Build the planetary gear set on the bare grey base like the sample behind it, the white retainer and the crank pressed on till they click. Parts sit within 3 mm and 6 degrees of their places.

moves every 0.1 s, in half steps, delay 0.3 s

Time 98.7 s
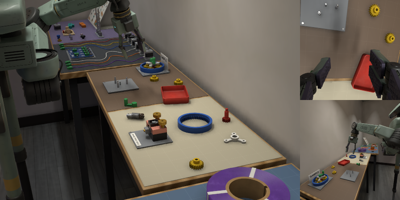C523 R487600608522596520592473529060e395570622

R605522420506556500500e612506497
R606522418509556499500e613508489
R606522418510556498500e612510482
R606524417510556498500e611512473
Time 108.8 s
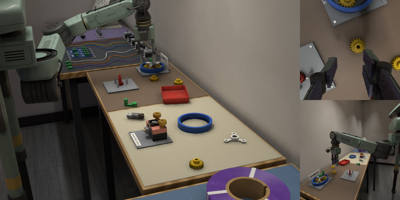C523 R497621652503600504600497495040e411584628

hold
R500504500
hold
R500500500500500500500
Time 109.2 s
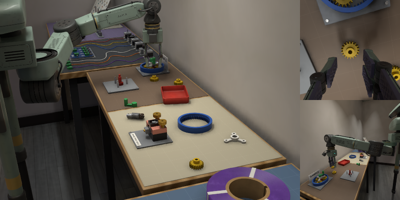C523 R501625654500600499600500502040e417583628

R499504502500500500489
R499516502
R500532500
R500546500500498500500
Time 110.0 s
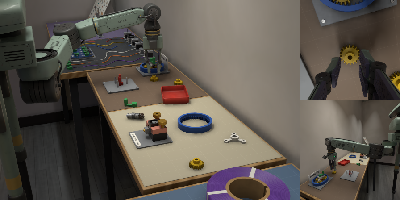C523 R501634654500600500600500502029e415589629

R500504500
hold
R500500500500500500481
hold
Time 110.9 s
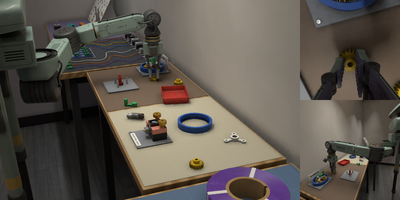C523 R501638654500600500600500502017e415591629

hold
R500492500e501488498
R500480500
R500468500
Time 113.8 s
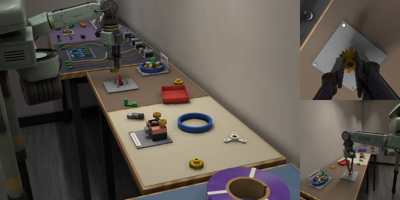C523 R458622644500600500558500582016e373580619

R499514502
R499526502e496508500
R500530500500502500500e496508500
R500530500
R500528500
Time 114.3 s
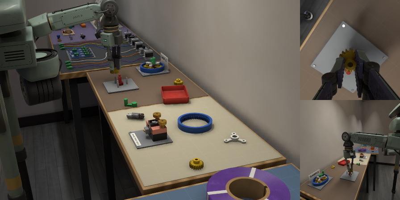C523 R458625644500600499558500582016e373581619

R500524500
R500524500
R500526500
R500522500
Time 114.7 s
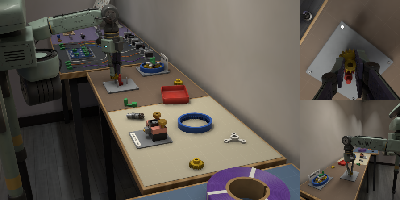C523 R458631644500600500559500581016e372584620

R500516500
R500508500
hold
hold
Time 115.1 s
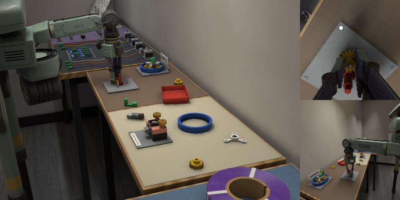C523 R458636644500600500559500581016e372586620

R500502500500500500510
R500502500500500500507
hold
hold
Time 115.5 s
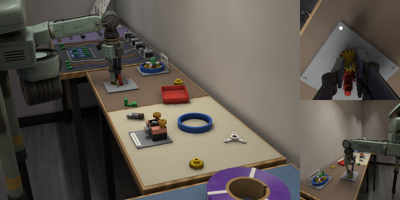C523 R458636644500600500559500581017e372587620

R500492500
R500478500e502482496
R504454500503500499517e506472496
R511426500503502499500e513460495
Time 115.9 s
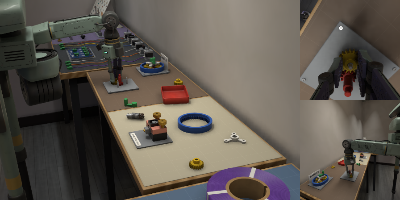C523 R458636644500600500559500581023e372586620

R535424499510512496500
R574440499522524488500
R606466496533534483500e550484515
R619486496536540481500e552490515
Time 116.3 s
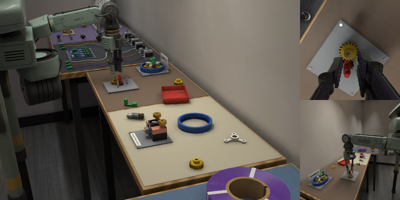C523 R462623644502600503561496579023e375579619

R621496496530540484500e561500519
R621500496519540491500e580506522
R622502494503540503500e606506522
R622504493489540517500e641500516
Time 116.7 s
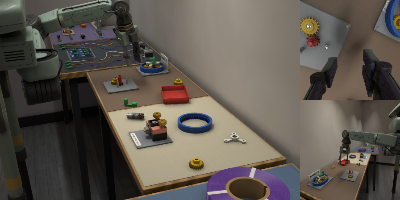C523 R486618643517596524578472556040e387577623

R613506493480538526500
R607510493477536529500
R587520493479528524500
R565530495487518516500
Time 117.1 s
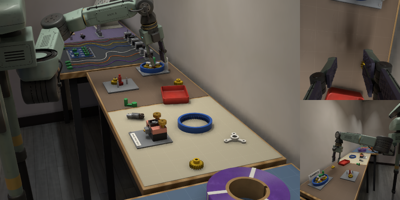C523 R511618642513598513593483532040e415578626

R542532498492510510500
R522526498e529508493
R506518500
hold
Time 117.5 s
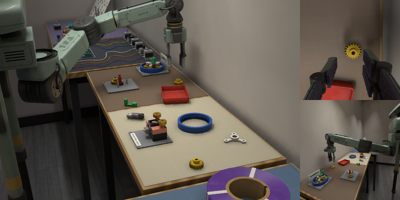C523 R526623640500600500598500518040e440582622

R500502500
hold
hold
R498516499500500500489
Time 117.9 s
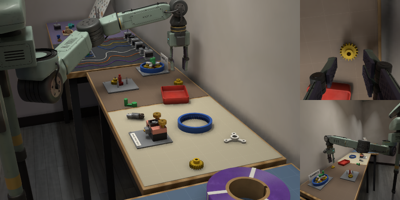C523 R527625640500600500598500518040e441582622

R496534498
R496548498
R498550499
R499540497
R500526500e495506502
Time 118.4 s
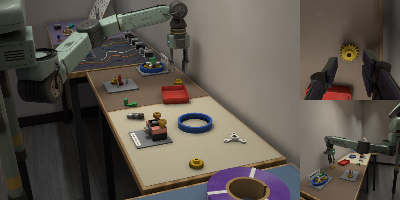C523 R527630640500600500598500518032e439585623

R500514500
hold
hold
R500500500500502500481
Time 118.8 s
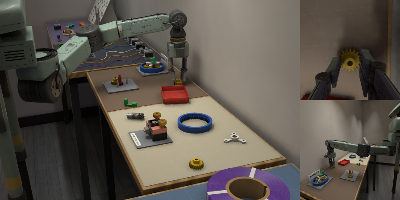C523 R527638640500600500598500518029e438588624

hold
R500500500500500500500
hold
hold
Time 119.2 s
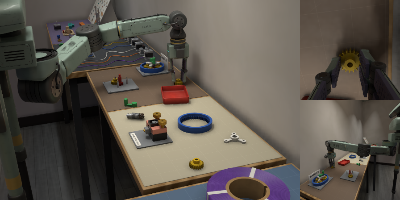C523 R527638640500600500599500517025e438588624

hold
hold
R500500500500500500493
R500496500
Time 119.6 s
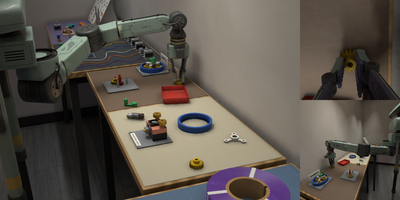C523 R527638640500600500599500517016e438588624

R500486500
R500474500
R500466500
R501466498
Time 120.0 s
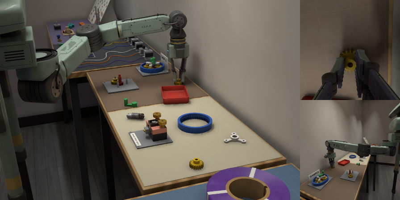C523 R527637640500600500599500517016e438588624

R501478498
hold
hold
hold
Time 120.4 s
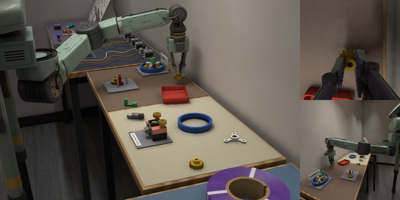C523 R527630640500600500599500517016e439585623

R491488501
R481474499503502497500
R460452496511510489500e434470512
R440438494518516482500e394462514
R417440491527522477500e362470514
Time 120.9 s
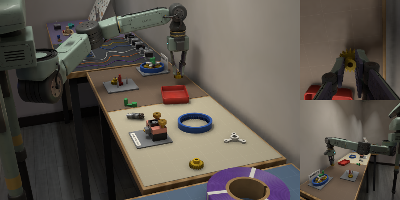C523 R525629640500600500599500517016e437584624

R401454489531528478500e346480505
R388474488524530488500e352494497
R382490486514530502500e375504489
R378500486499530517500e404508486
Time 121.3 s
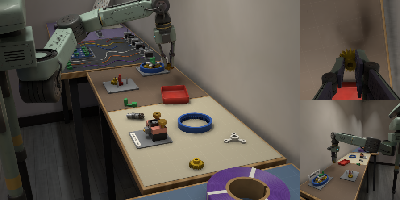C523 R511617638516597516599484502016e409577626

R381504485483530530500e436506486
R388510483475528533500e450510490
R398514485475526529500e456512490
R420524488479518519500e455496483
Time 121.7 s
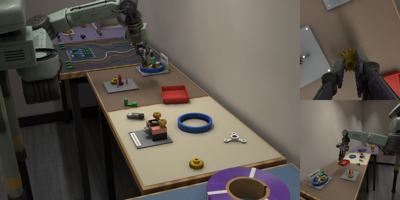C523 R485615635516597519597488479016e386578623

R443530491485510511500e460490481
R465526496493506506500
R483520499
R494512500
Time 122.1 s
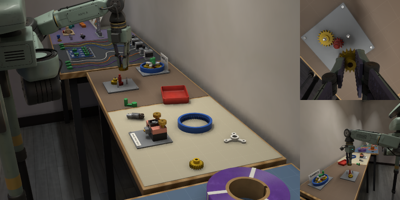C523 R466619632502600502593499464016e376578620

hold
hold
hold
R502512501
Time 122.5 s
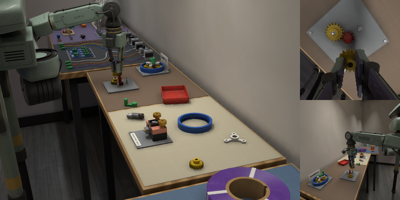C523 R462622632500600500593500462016e374580619

R502526501
R500532500498502499500
R500530500e497510501
R500526500500500500500
R500526500
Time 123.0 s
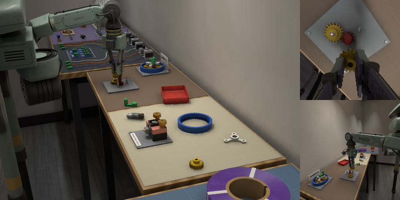C523 R462626632500600500593500462016e374583620

R500526500
R500526500
R500522500
R500516500
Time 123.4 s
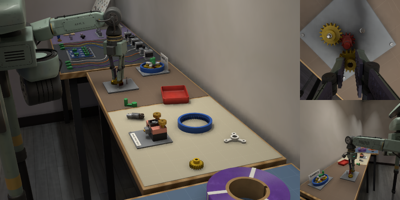C523 R462632632500600500592500462016e374585621

hold
R499504502
hold
hold
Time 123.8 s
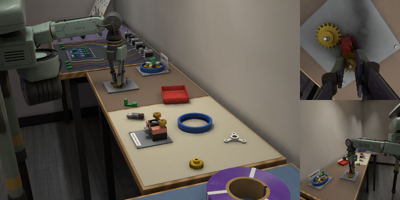C523 R462636632500600500592500462016e373587621

R502502501500500500510
R502502501500500500507
hold
hold
R498490499
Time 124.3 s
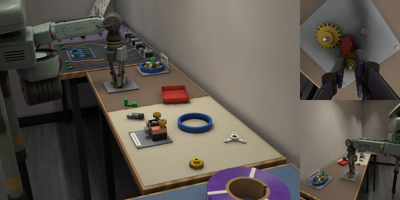C523 R462636632500600500592500462016e373587621

R500472500
R503446493503500499517e505468493
R510418480506500496500e506452490
R533420457513502490500e513450490
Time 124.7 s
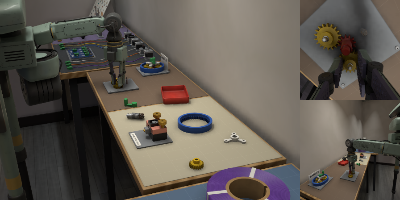C523 R462635632500600500592500462023e373586621

R565450432523504481500e527462498
R589480416525504476500e541472506
R599494407520506474500e556474511
R596500406508508480500e577488519
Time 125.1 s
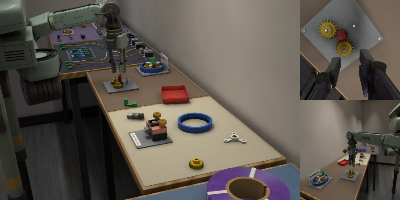C523 R467620625506600507592498461037e376576619

R592500400499508487500e600512531
R586500393495508491500
R574502390492508494500
R565500382492508494500e608504506
